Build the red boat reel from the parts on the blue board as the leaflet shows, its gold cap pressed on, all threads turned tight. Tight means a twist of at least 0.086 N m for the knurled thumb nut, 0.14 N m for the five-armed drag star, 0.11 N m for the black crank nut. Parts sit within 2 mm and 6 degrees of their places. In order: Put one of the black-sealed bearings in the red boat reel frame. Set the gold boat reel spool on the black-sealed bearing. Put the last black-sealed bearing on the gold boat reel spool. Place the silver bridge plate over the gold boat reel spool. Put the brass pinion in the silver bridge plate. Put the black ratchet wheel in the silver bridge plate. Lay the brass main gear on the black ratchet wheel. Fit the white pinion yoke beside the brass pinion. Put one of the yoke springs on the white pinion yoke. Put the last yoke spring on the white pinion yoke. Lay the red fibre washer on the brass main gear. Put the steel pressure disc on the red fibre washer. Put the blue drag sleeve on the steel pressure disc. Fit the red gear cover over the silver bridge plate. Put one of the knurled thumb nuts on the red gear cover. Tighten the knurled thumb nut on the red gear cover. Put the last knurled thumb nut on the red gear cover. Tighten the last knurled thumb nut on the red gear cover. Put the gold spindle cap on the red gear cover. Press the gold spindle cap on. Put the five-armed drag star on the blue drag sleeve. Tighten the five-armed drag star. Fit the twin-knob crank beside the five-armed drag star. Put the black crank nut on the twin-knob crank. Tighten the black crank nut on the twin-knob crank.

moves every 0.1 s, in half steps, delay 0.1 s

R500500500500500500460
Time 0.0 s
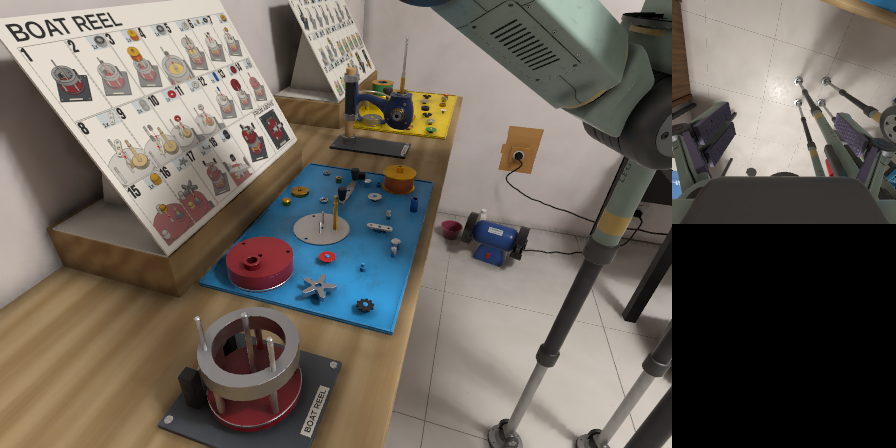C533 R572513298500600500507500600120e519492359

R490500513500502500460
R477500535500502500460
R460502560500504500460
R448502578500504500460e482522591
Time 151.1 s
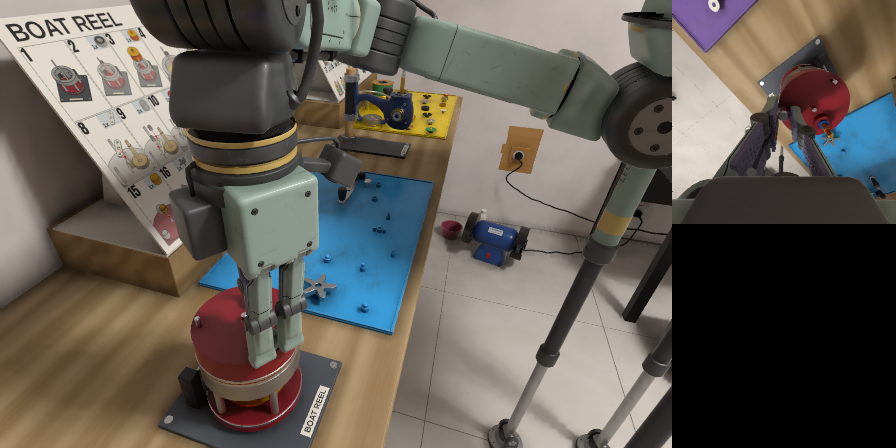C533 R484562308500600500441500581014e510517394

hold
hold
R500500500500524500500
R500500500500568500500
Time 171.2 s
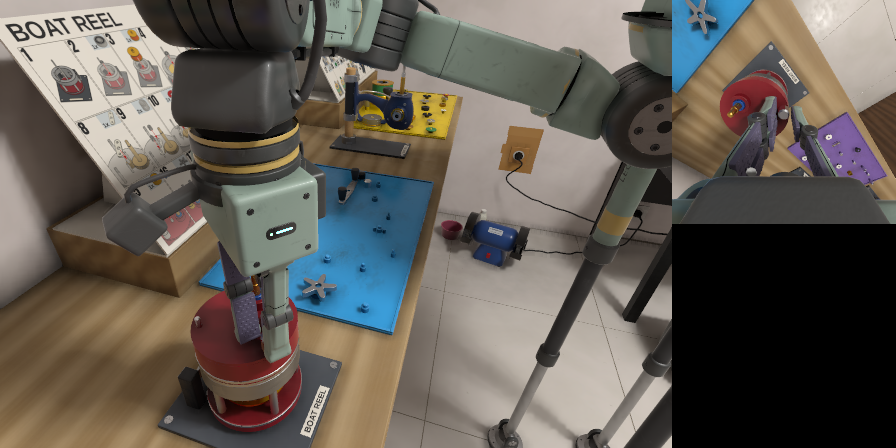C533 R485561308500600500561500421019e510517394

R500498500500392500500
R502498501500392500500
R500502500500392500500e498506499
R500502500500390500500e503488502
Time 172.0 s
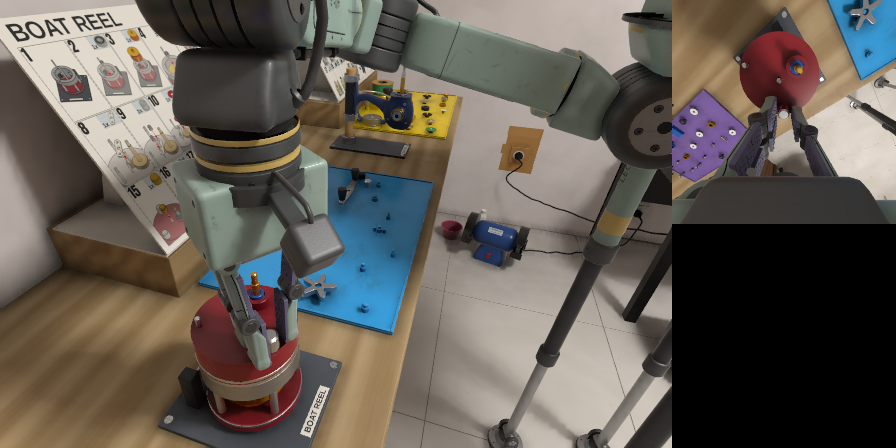C533 R485561309500600500576500565019e510517394

R500498500500394500500
R500498500500392500500
R498500499500390500500e498506499
R498502499500390500500e503488502
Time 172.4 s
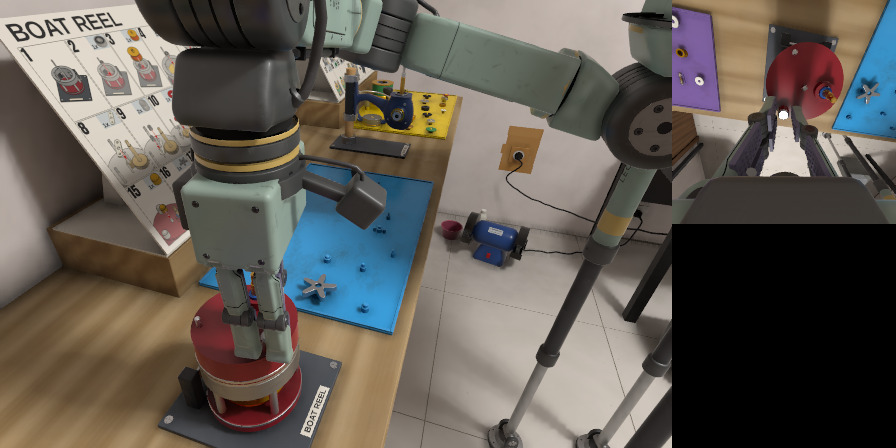C533 R484561309500600500506500600019e510517394

R500500500500410500500
R500500500500444500500
R500500500500472500500
hold
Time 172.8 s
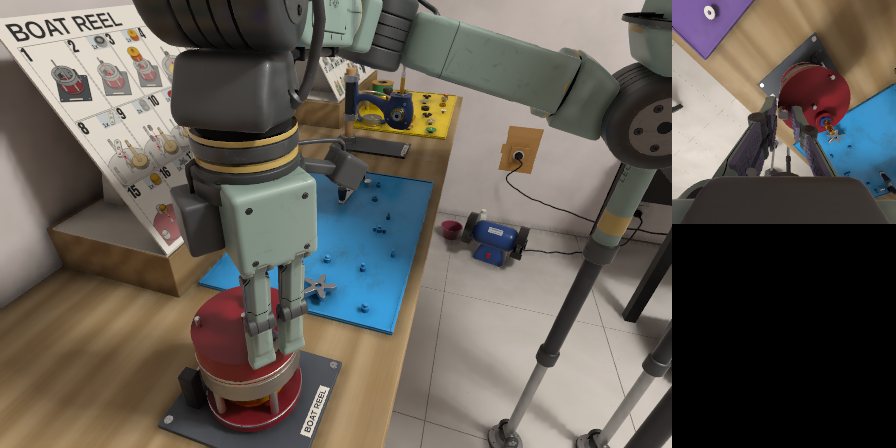C533 R484561308500600500445500583019e510516394

hold
hold
R500500500500500500481
hold
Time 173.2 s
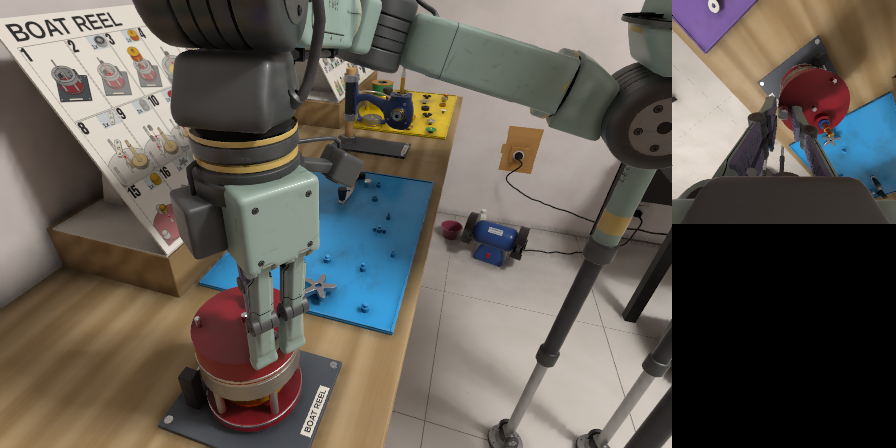C533 R484561309500600500441500581019e510516394

hold
hold
hold
hold
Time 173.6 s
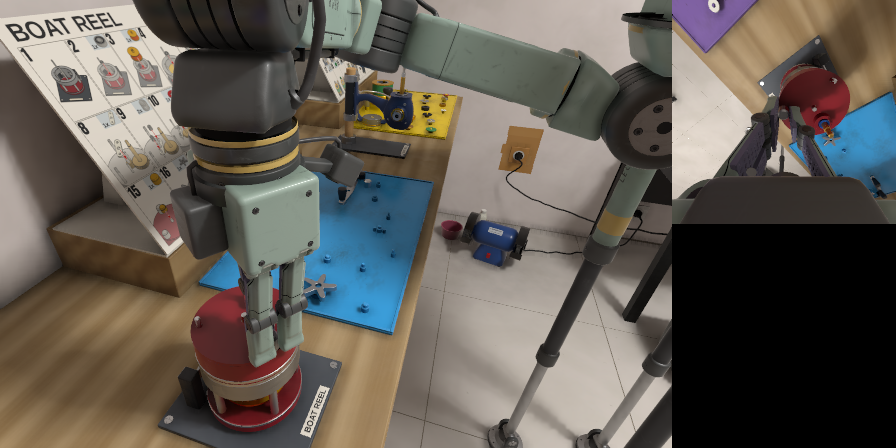C533 R484561309500600500441500581013e510516394

R500500500500526500500
R500500500500568500500
R500500500500600500500
R500500500500610500500
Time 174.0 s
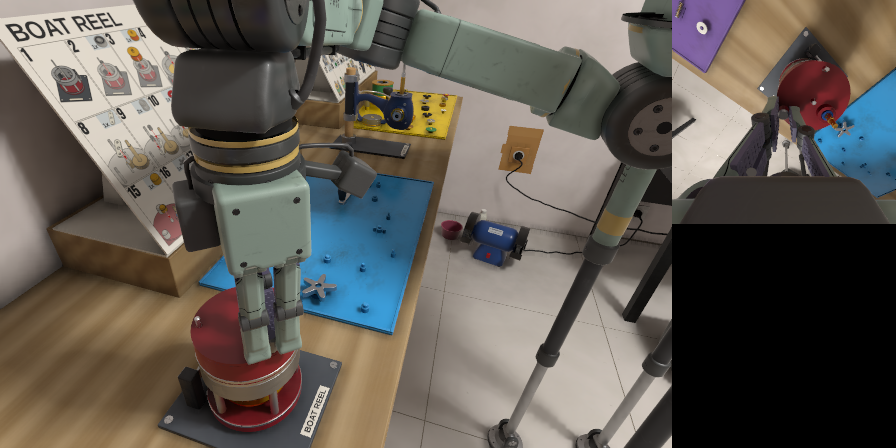C533 R484561309500600500481500598013e511514394

R500500500500610500500
R500500500500610500500
R500500500500608500500
R500500500500610500500
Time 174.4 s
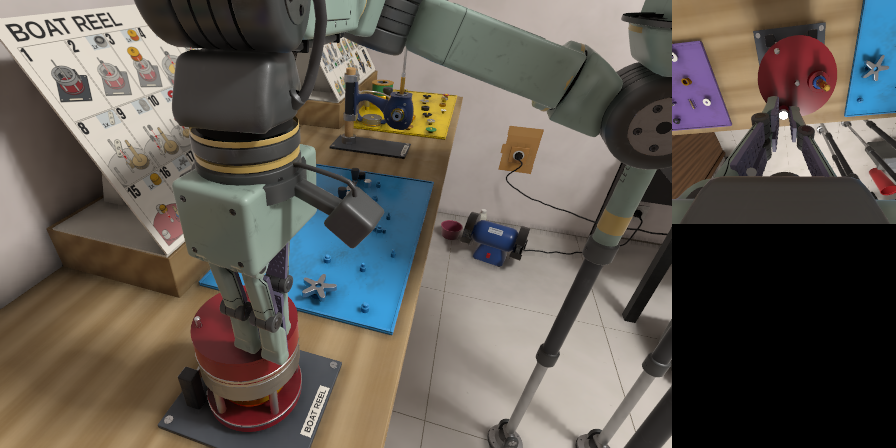C533 R485561309500600500550500586013e512510394

R500500500500612500500
R500500500500610500500e505484499
R500500500500608500500e500500500
R498500499500608500500
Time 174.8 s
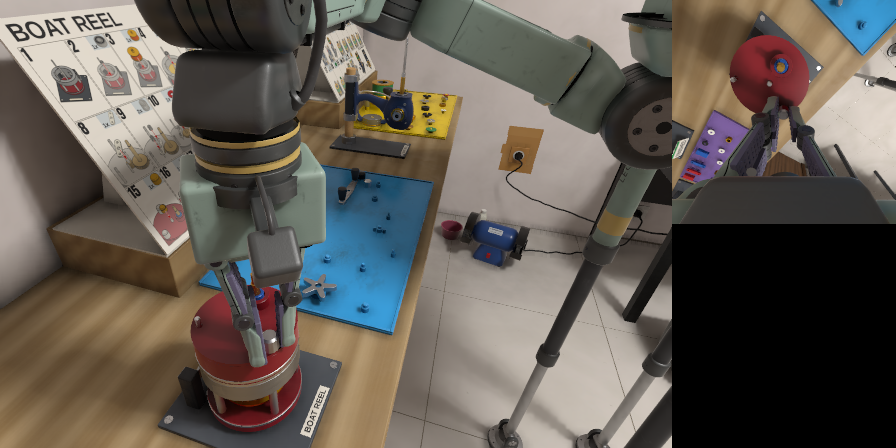C533 R485562308500600500598500521013e513506394

R498500499500610500500e501494498
R498500499500610500500e498504499
R498500499500610500500
R500500500500610500500e500502500
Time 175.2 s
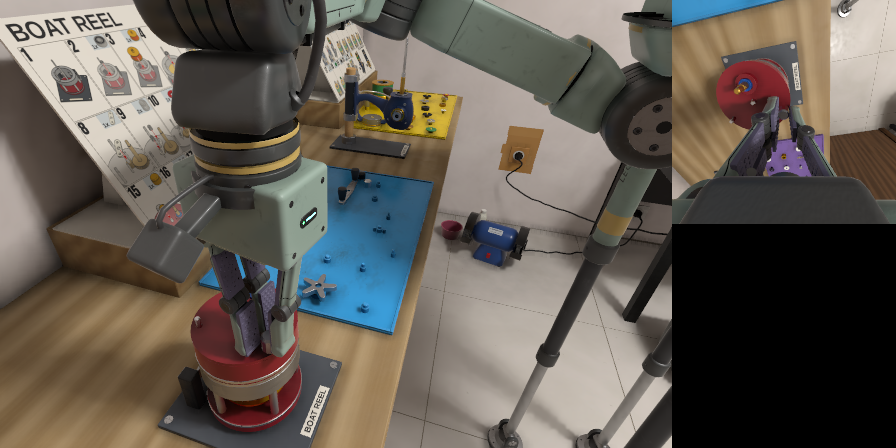C533 R485562308500600500582500443013e513506394

R500500500500610500500e497506501
R497500501500610500500
R500500500500612500500e498504499
R499500502500612500500
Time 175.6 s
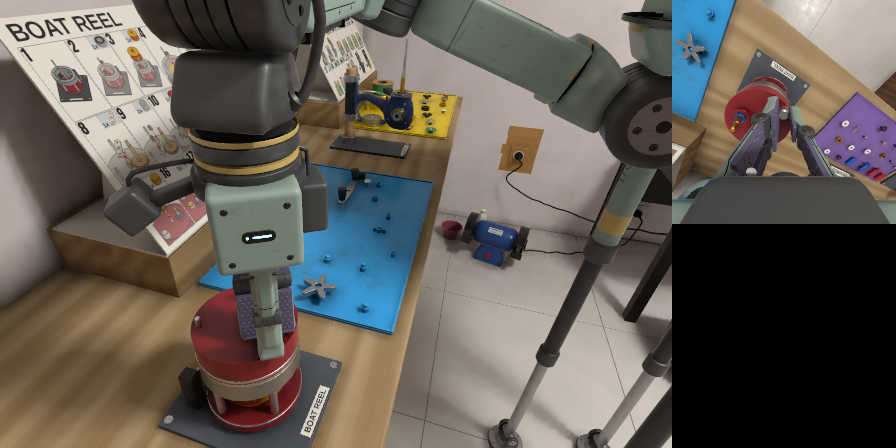C533 R484562308500600500514500401013e514505394

R500500500500612500500e500500500
R500500500500610500500e497506498
R500500500500612500500
R499500502500612500500e505484499
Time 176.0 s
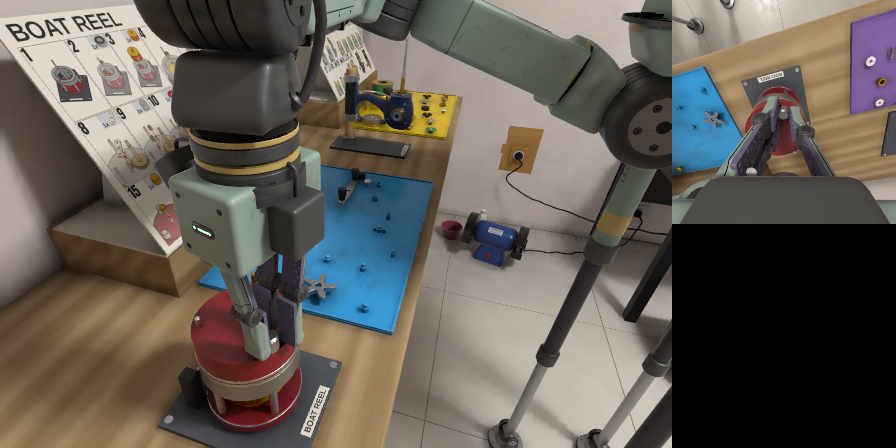C533 R484562308500600500437500423013e513506394

R499500502500610500500e498502499
R500500500500612500500
R500500500500586500500e504492498
R500500500500546500500
